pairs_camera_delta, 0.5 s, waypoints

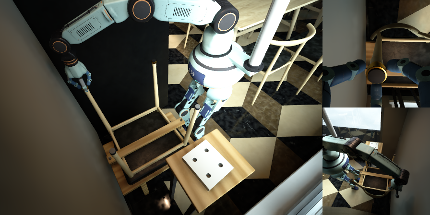R -398 -109 891, 2 62 79, 100 -4 1, 36, tips 0 -26 146, 23 13 147, -23 13 147. Base. Camera 740, -2 -61 -79

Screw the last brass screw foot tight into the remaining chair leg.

position x=+0 y=+0 z=+0 rotation rx=+0.0 ry=+0.7 rz=+0.9 grip=-10 thumb thumb_x=+0 thumb_y=+5 thumb_z=+0 index index_x=-5 index_y=-3 index_z=+0 middle middle_x=+4 middle_y=-3 middle_z=+0 | base forward=+0 left=+0 turn_left=+0.0
